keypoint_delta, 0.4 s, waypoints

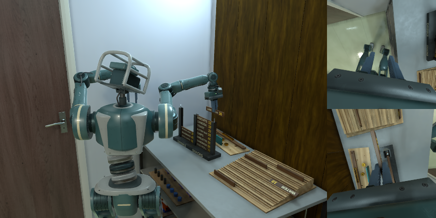R 316 596 1733, 10 98 -16, -85 0 -52, 7. L -206 549 1771, 0 100 0, 100 0 2, 36. Base. Camera 918, 0 32 95, 100 1 0

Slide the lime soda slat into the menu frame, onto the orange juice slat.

R416510623494500499506500506 L500500500 B500500500
